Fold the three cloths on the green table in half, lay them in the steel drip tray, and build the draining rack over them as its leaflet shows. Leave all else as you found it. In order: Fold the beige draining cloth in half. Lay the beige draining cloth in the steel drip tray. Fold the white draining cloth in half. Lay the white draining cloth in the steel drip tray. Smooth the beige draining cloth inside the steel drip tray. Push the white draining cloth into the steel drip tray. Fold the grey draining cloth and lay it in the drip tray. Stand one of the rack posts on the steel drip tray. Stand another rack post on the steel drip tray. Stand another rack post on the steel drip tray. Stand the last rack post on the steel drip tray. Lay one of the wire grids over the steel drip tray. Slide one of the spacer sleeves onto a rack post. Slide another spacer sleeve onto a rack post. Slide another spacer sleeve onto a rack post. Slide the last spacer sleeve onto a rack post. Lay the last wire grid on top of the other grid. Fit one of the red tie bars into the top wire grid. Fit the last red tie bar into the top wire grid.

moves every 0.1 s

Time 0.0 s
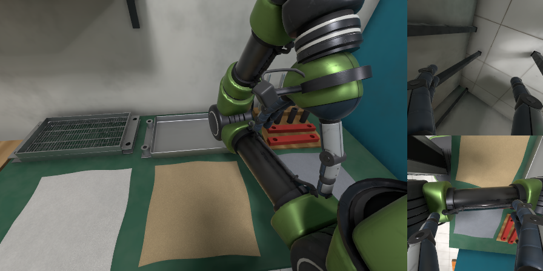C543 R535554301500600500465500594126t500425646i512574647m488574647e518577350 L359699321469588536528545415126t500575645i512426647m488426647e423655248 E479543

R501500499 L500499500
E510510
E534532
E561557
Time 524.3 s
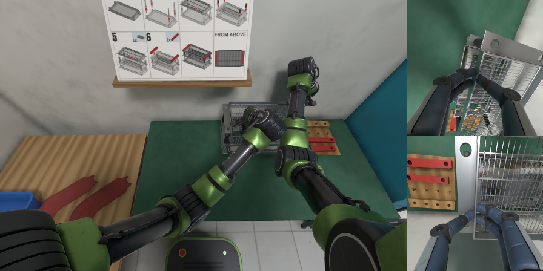C555 R604653396500600500401500486000t500493645i512508646m488505646e569625312 L542654365495597526483474595000t500508644i512495646m488491646e487636281 E500555

R499503498 L500503498
R499504498 L500503498
R499504498 L499504498
R499504498 L499504499
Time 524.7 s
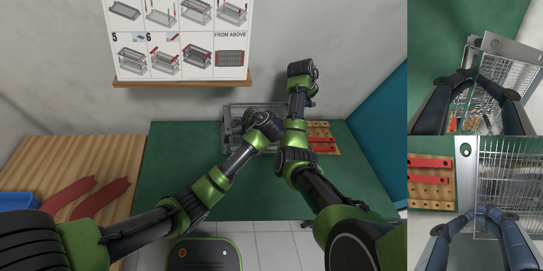C555 R604655396500600500401500486000t500493645i512508646m488506646e569625312 L542656365495597526483474595000t500508644i512495646m488491646e487637281 E500555

R498504498 L499504499
R498504498 L499504499
R498504498 L499505499
R499505498 L499505499
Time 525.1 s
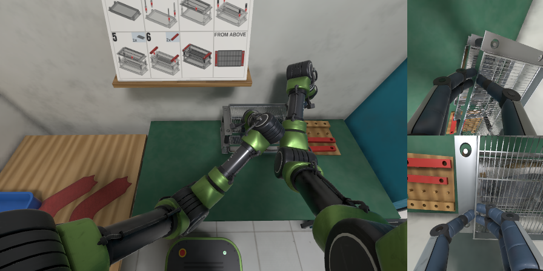C555 R604657395500600500401500486000t500493645i512508646m488505646e568626311 L542658365495597526483474595000t500508644i512495646m488491646e486637280 E500555

R499505498 L499505499
R499504498 L499504499
R498504499 L499504499
R498504499 L499504499
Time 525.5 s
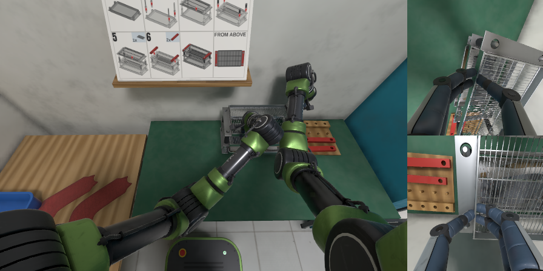C555 R604659395500600500401500486000t500493645i512508646m488505646e568627311 L542660365495597526483474595000t500508644i512495646m488491646e486638280 E500555

R498504499 L499505499
R499504498 L499505499
R499504498 L500504499
R499504498 L500504499
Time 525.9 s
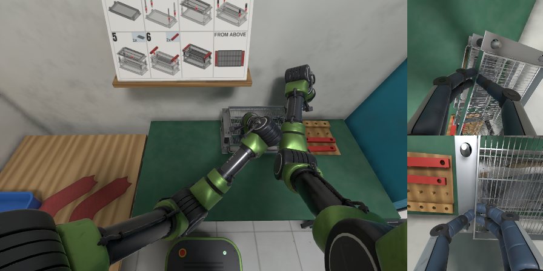C555 R604661395500600500401500486000t500493645i512508646m488505646e568627310 L542662365495597526483474595000t500508644i512495646m488491646e485638280 E500555

R499504499 L500504499
R498505499 L499504499
R498504499 L499504499
R498504498 L499504499
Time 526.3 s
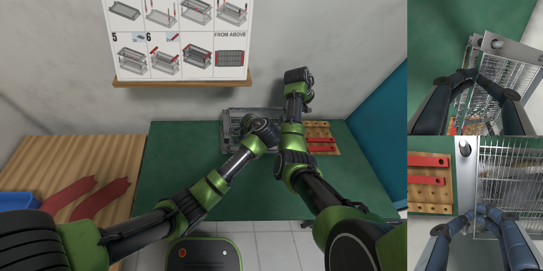C555 R604663396500600500401500486000t500493645i512508646m488506646e568627310 L542664365495597526483474595000t500508644i512495646m488491646e485638279 E500555

R499503498 L499504499
R499504498 L499503499
R499504498 L499503499
R499498499 L499498499
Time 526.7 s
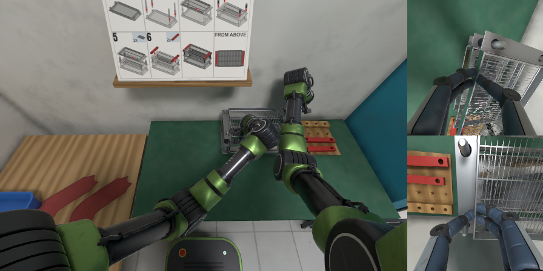C555 R604664396500600501401500486000t500493645i512508646m488505646e568628310 L542665365496596526483474595000t500508644i512495646m488491646e485639279 E500555

R499498499
hold
hold
hold
hold
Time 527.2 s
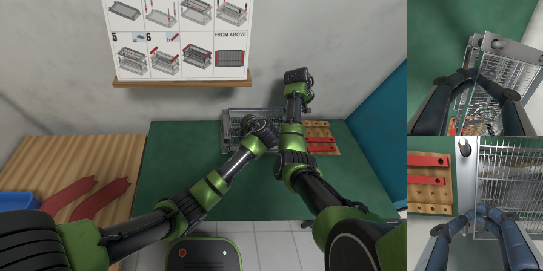C555 R604664396500600500401500486000t500493645i512508646m488506646e568627310 L542664365495597526483474595000t500508644i512495646m488491646e485639279 E500555

R499499498t500515492i500484492m500490495 L499499499t500485492i500513493m500514494
Rt500505498i500495498m500497499 Lt500495498i500505498m500505498
Rt500499500i500501500m500501500 Lt500501500i500499500m500499500
Rt500498500i500502500m500502500 Lt500502500i500498500m500498500
Rt500497500i500503500m500503500 Lt500503500i500497500m500497500
Rt500496500i500504500m500504500 Lt500503500i500496500m500496500
Rt500490500i500510500m500511500 Lt500509500i500488500m500491500
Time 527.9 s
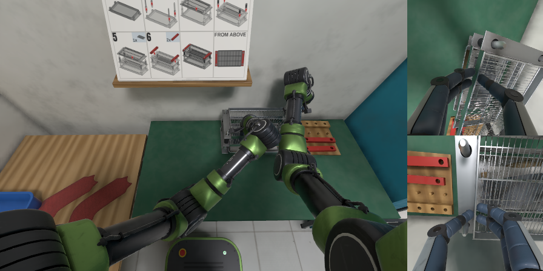C555 R604664396500600500401500485005t500488645i512512646m488509646e568628310 L542664365495596526483474595006t500513645i512491646m488487646e485639279 E500555

Rt500488500i500512500 Lm500493500
Rt500488500i500511500
Rt500491500i500508500
Rt500497501i500502501
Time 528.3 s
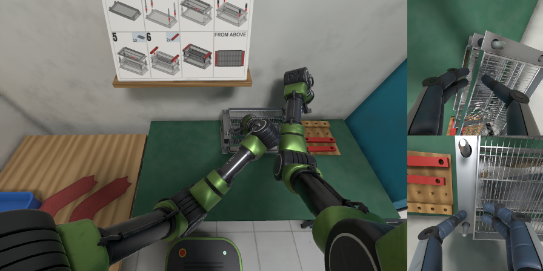C555 R604664395500600500401500485028t500476645i512523646m488518646e568628310 L542664365495596526483474595022t500520645i512481646m488481646e485639279 E500555

Rt500505499i500496499m500497499
Rt500515496i500489497m500491497
Rt500522492i500483495m500485495
Rt500519492i500485495m500486495
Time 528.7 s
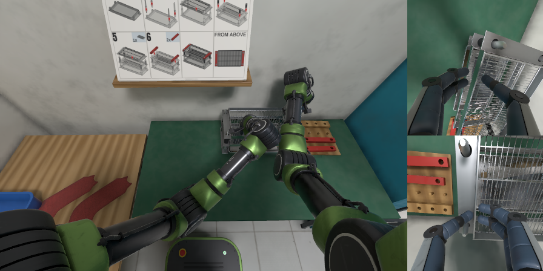C555 R604664395500600500401500485001t500491640i512512643m488508643e568628310 L542665365495596526483474595022t500520645i512481646m488481646e485639279 E500555

Rt500492504i500505503m500508503
Rt500485506i500509504m500513504
R498496499t500483506i500511504m500515504 L499497498
R498491499t500493502i500505501m500506501e500490502 L499491499e501491502
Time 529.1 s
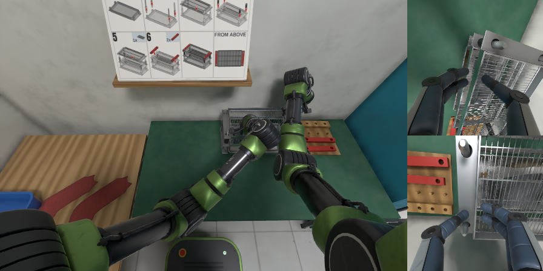C555 R604663396500600500401500485024t500478646i512519647m488520646e568628310 L542664365495596526483474595022t500520645i512481646m488481646e485639279 E500555

R499482499i500501500m500501500e500481502 L499483499e501482502
R499473499t500502500e500474502 L499474499e501474502
R499467498e501471503 L499467498e502471503
R499467498t500502500e500471503 L499467498e502471503
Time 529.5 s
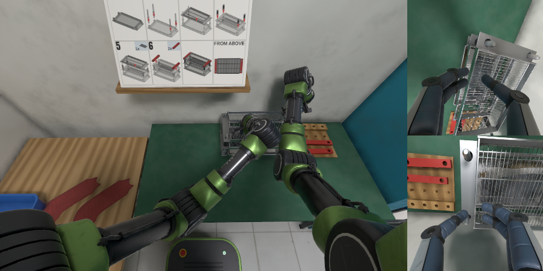C555 R604664394500600500401500486023t500479646i512520647m488520646e568630309 L543664364495596526483474595022t500520645i512481646m488481646e485641278 E500555

R499469498e500471503 L499469499e502471503
R499472499e500471502 L499473499e501472502
R499472499e500471502 L499473500e501472502
R499474499e500472502 L499475499e500472502
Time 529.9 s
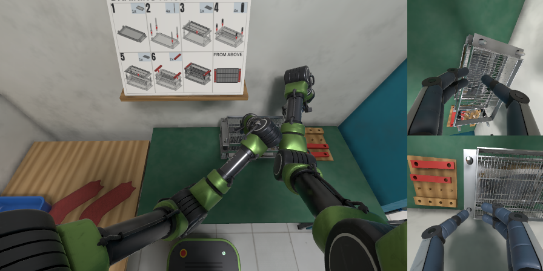C555 R606660394500600500401500486023t500480646i512520647m488520646e570626309 L545661364495596526484474595022t500520645i512481646m488481646e487637278 E500555

R499479499e500473501 L499479499e499473501
hold
hold
R499498498
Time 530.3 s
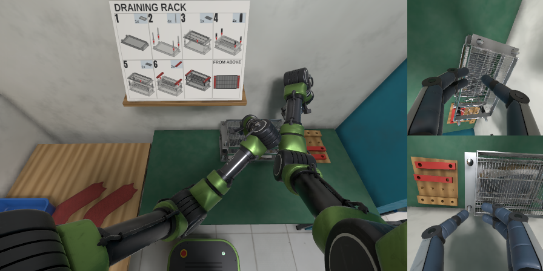C555 R606665394500600500401500485023t500480646i512520647m488520646e570629309 L545666364495596526483474595022t500520645i512481646m488481646e487640278 E500555

R499498499
hold
hold
hold
R500498498503504501500t500493500i500506500m500506500 L496498497
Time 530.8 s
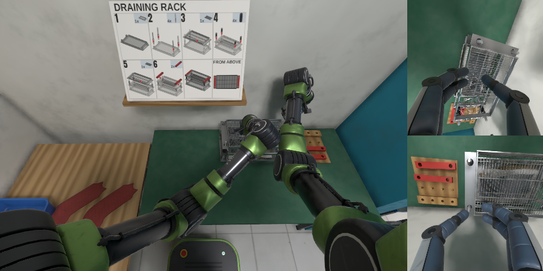C555 R606665394500600501401500485023t500480646i512520647m488520646e570629308 L544666364495596526483474595022t500520645i512481646m488481646e487640277 E500555

R501499497507508503500 L494498496
R503499496510511504500i500506500 L490497495
R504500496513514506500 L487497493
R505500496515516507500 L483496492
